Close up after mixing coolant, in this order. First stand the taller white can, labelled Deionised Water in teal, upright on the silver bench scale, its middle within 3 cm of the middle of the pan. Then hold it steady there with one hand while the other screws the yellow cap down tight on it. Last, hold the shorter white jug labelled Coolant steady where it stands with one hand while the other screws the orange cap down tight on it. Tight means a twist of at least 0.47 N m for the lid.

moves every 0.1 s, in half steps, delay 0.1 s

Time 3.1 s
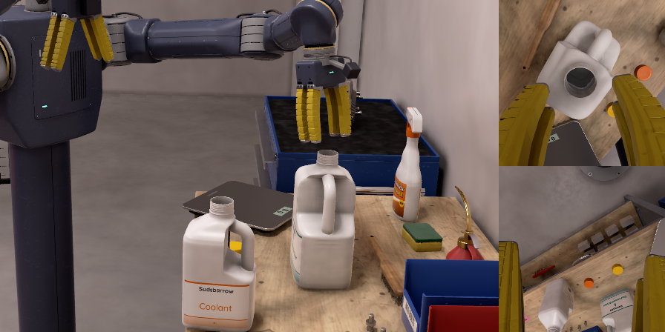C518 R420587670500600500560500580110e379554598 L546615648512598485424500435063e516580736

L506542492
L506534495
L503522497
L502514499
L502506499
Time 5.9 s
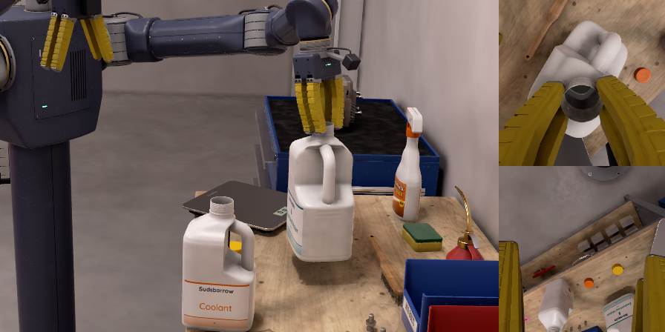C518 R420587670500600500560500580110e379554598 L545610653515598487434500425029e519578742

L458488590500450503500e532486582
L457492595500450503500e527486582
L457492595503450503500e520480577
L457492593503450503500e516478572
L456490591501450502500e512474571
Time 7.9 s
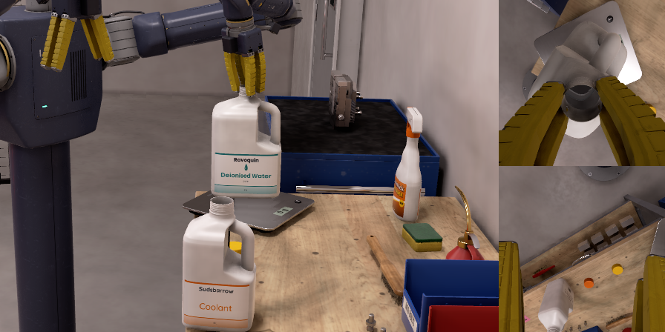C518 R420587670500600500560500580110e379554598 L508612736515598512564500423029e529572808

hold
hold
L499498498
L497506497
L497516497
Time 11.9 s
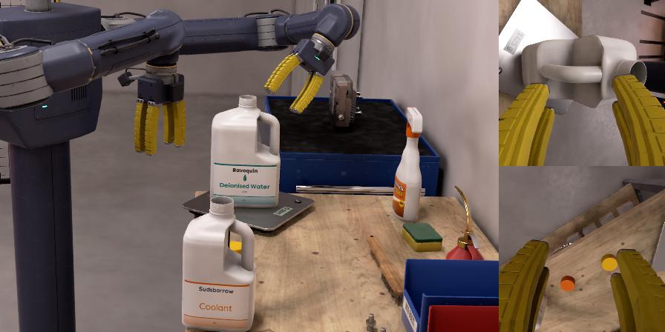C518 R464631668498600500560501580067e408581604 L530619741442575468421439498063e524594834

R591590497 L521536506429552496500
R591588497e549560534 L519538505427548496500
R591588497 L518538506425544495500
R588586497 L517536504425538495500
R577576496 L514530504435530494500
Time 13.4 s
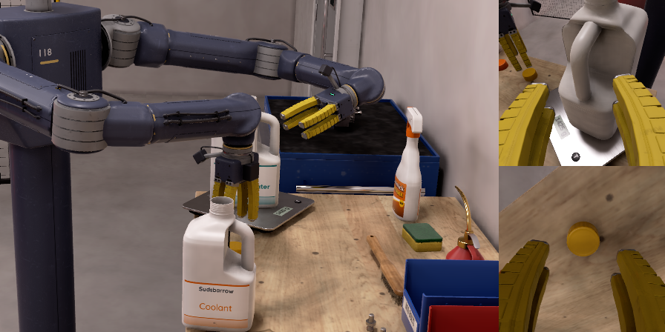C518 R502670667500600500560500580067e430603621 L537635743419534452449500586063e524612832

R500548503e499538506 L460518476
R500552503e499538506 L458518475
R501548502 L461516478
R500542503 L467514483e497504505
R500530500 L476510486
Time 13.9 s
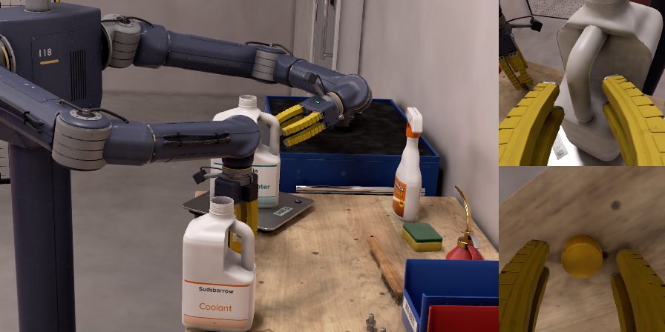C518 R503682667500600500560500580067e430612622 L527640737419534453450500586043e523615834

R500520500 L484506490
R500512500 L492504494
L496502498
hold
L500500500
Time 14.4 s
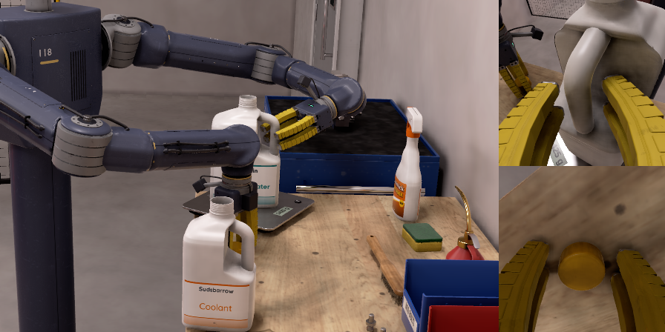C518 R503686668500600500560500580067e430615623 L524641735419534453449500586043e523616834

hold
R500500500500500500460 L500500500500500500460
R500500500500500500460 L500500500500500500460
R500500500500500500460 L500500500500500500460
R500500500500500500460
R500500500500500500460
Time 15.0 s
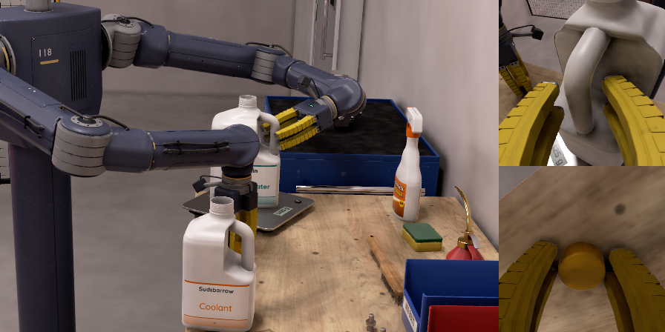C518 R503686668500600500560500580046e430615623 L524641735419534452449500586042e522616834

R500500500500500500460 L500500500500500500462
hold
hold
R500502500
R500498500
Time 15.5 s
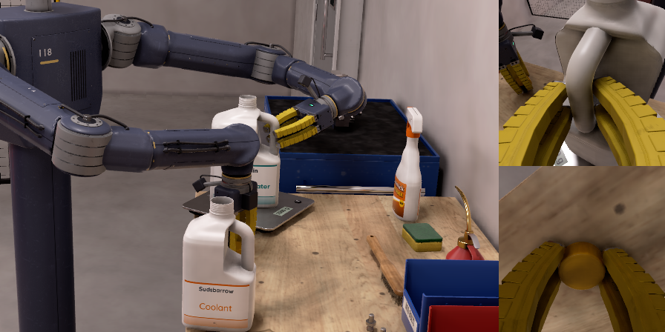C518 R503686668500600500560500580037e430615622 L524641735419534452449500586020e523616834

R500488500
R500468503
R501444507
R502422514
R503404526e512442505
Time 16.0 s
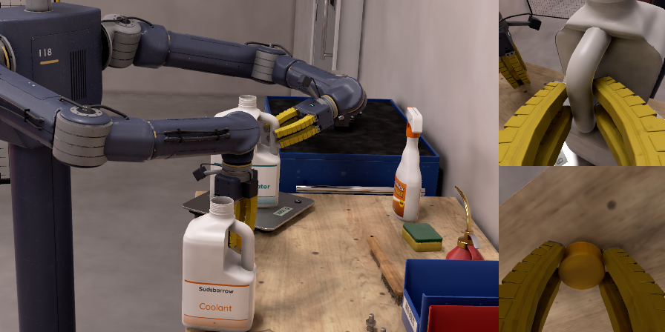C518 R503677669500600500560500580037e430610622 L524641735419534452449500586020e523616834

R502394537e519438513
R503390544e521432519
R503390550e523428525
R504390554e524426532
R505390556e522426536
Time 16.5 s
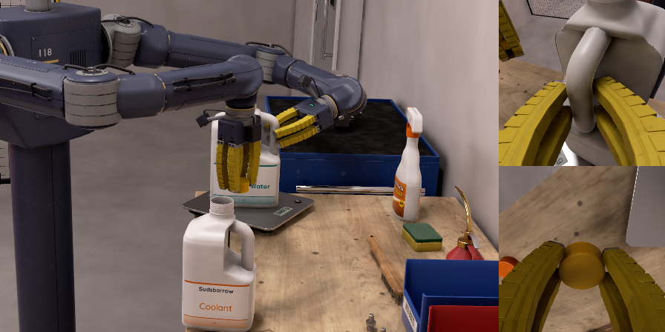C518 R503649680500600500560500580037e435593625 L524641735419534452449500586020e523616834

R505392559e523428540
R504396561e523430546
R505400566e522430552 L496502498
R505404571e523434559
R506406579
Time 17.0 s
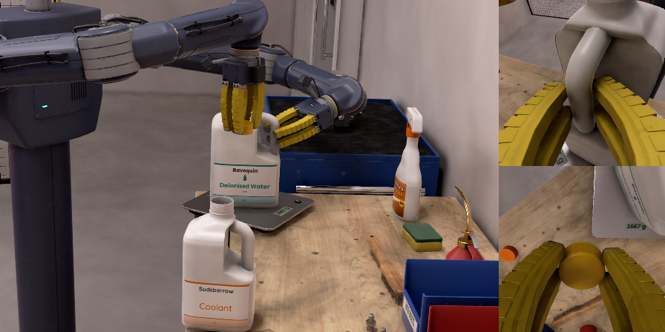C518 R505621696500600500560500580037e441574637 L524641735419534452449500586020e523616834

R506418586
R506428594
R508444603
R508462603e526478588
R507480596
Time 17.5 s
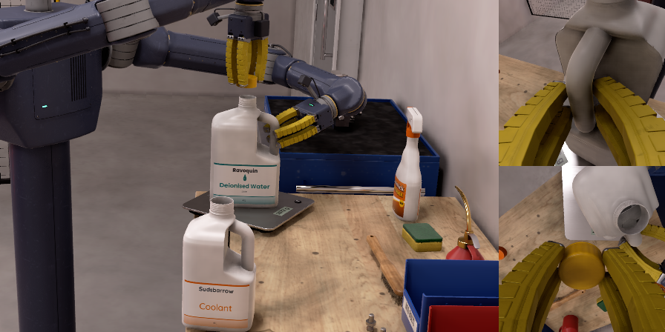C518 R507601721499600500560501580037e447558658 L524641735419534452449500586020e523616834

R506494579
R504500549
R502502524
hold
hold
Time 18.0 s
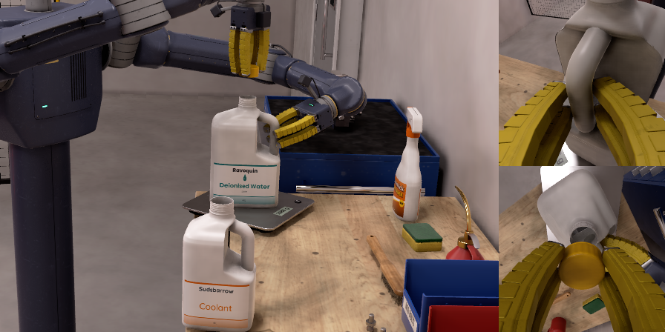C518 R508600736500600500560500580037e451557673 L524641735419534452449500586020e523616834

R500500500
hold
R500502500
R500508500
R500518500
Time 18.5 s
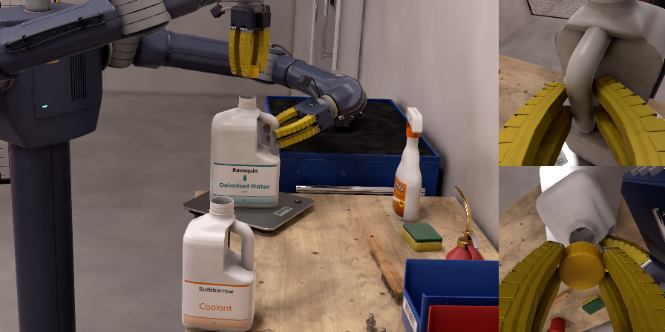C518 R508600736500600500560500580037e451557673 L524641735419534452449500586020e523616834

R500536500
R500548500
R500550500
R498544501e509536492
R498534501e508532494
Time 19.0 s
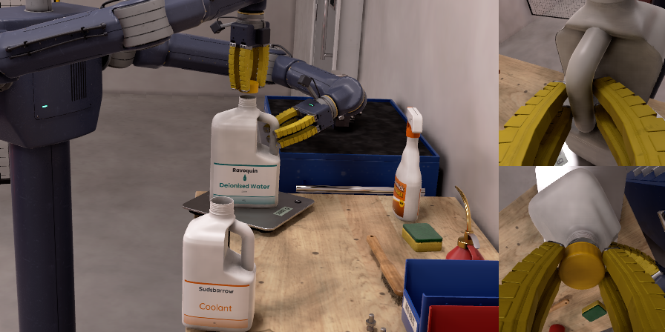C518 R508611736500600500560500580037e453563671 L524641735419534452449500586020e523616834

R501526502
R500520500
R500520500
R500514500
R500508500
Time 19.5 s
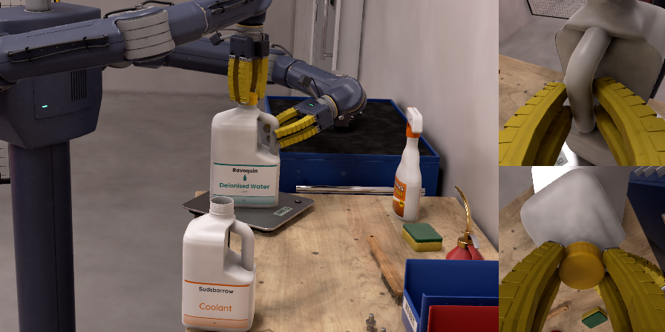C518 R508617736500600500560500580037e454569669 L524641735419534452449500586020e523616834

hold
hold
R502506499500520500500
R502506499500542500500
R502506499501570502500
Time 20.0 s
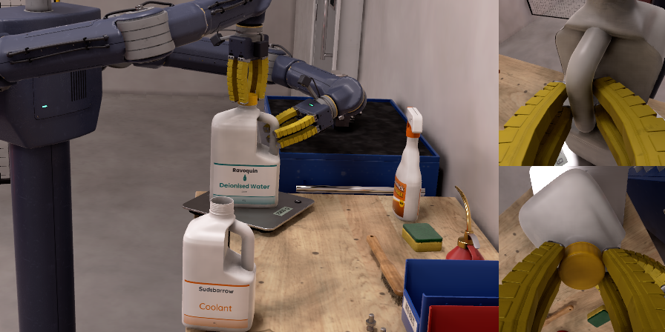C518 R508617736500600500567500574037e454570669 L524641735419534452449500586020e523616834

R502506499501592502500e507530499
R502506499500606500500e507536499
R500506497500610500500e507534499
R499506498501612502500e506532501
R499506498501612502500e506532501
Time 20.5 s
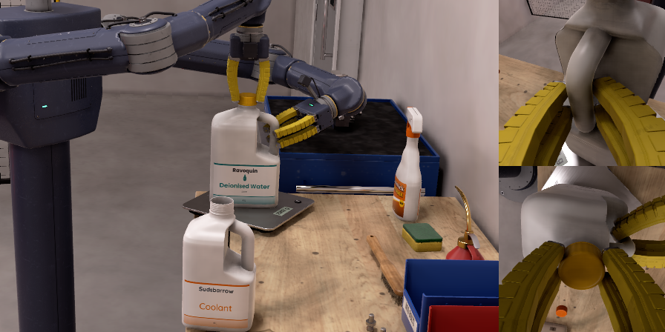C518 R508617736500600500600500495037e456575670 L524641735419534452449500586020e523616834

R499506498500612500500e507534502
R499506498500614500500e505536503
R499506498500614500500e505536503
R497506500500612500500
R498506501500608500500 L499502498500500500500
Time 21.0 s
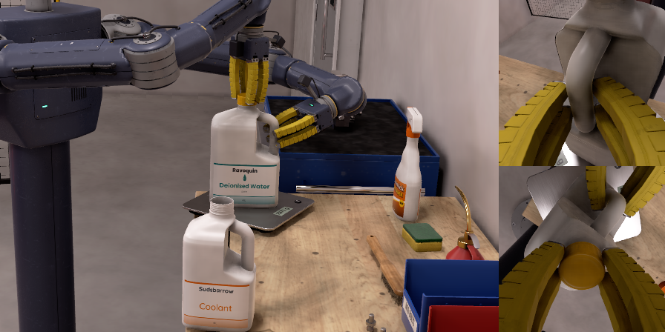C518 R508618736500600500547500412037e457583671 L524641735419534453450500586020e523616834

R498506501502604499500
R498506501502602499500e502514499
R498506501500602500500e500502497 L497502500
R497506503501602502500e500502500
R497506503500602500500e500506500
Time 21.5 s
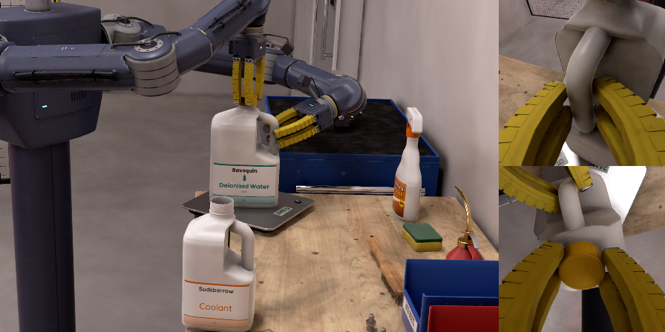C518 R508618736500600500456500410037e458586672 L524641735419534452450500586020e523616834

R497506503500602500500e500506500
R498506504500602500500e501508502
R500506503500602500500e499500498
R500506503500600500500e498486494
R500506503500598500500e496476493
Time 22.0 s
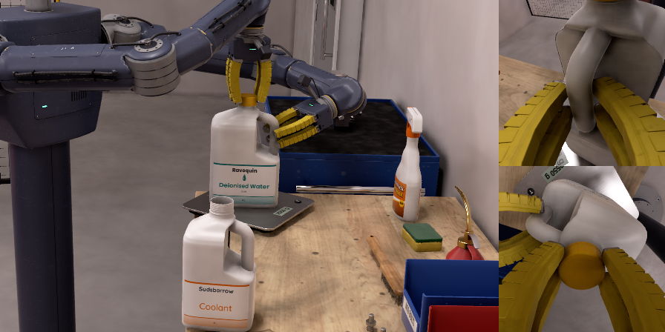C518 R508618736500600500402500482037e458586672 L524641735419534452450501586020e523616834

R500506503500590500500e495474494
R500506503500580500500e495474494
R501506502500568500500e497484497
R503506500500560500500
R503506497500554500500
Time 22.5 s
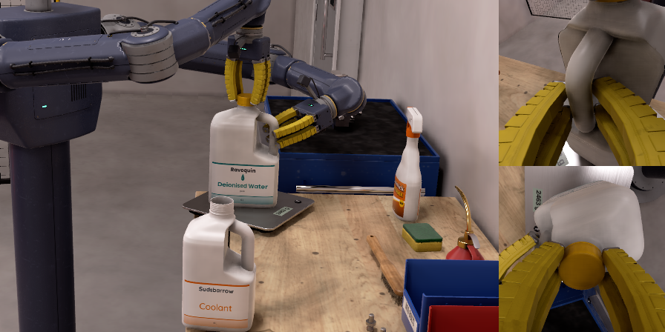C518 R507618737500600500414500551037e457580670 L524641735419534453450501586020e523616834

R503506497500546500500 L500502503
R503506497498532501500
R503506497498518501500
R502506496500514500500
hold
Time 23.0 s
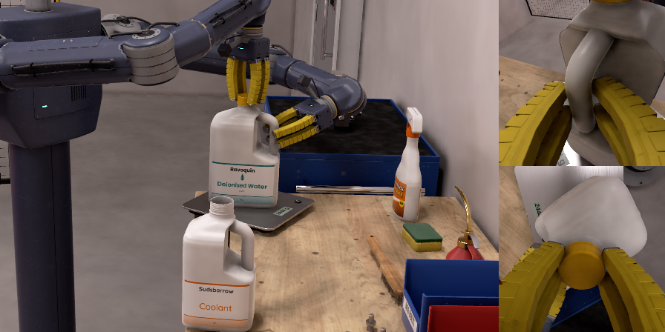C518 R507618737500600500428500569037e457581671 L524641735419534453450501587020e523616834

R503506495500512500500
R503506495500514500500
hold
hold
R502504493498510501530 L501502504501500502530
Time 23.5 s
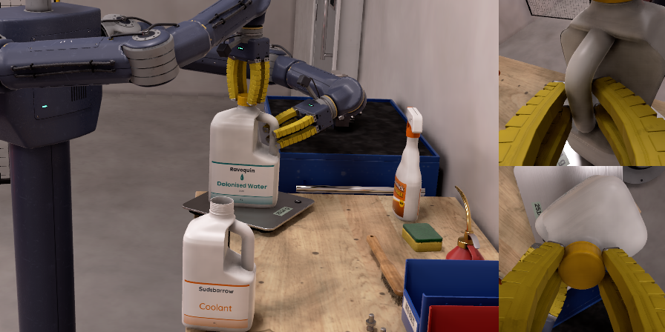C518 R508618737500600500430500571036e457582671 L524641735419534453450501587020e523616834

hold
L502502506501498502500
R502502493500510500500
L502500506
hold
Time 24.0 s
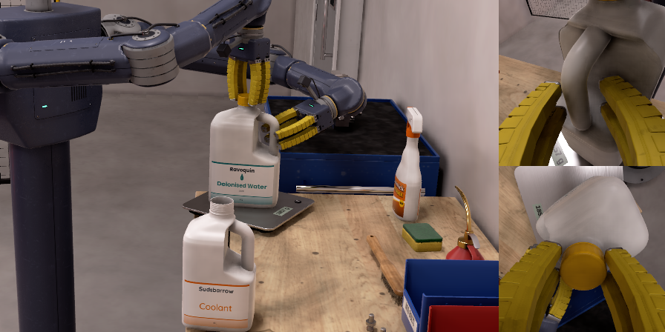C518 R508618736500600500432500573049e457582670 L524641735419534453450500586043e523616834

R498496501 L504498502
R498488501 L509496505
R499470498500500500500 L526488512
R499456493500496500500 L542478519500498500500
R501460476500482500500 L554468515498492501500
